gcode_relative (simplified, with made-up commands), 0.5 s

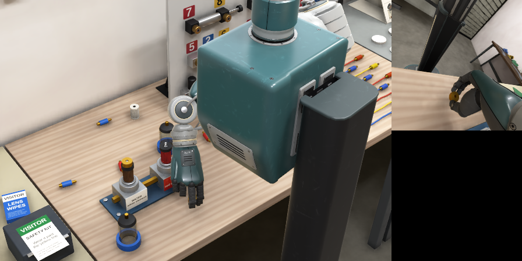R 280 -50 51, 0 0 -100, -79 61 0, 18, tips 15 29 124, 24 61 125, 6 63 125, -10 42 57, -22 41 51. Base. Camera -480 708 1136, 55 -55 -63, -71 -71 1

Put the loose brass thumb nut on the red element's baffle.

G91 G1 X16.6 Y-3.7 Z53.5 A0.0 B0.0 C50.8 S3.2
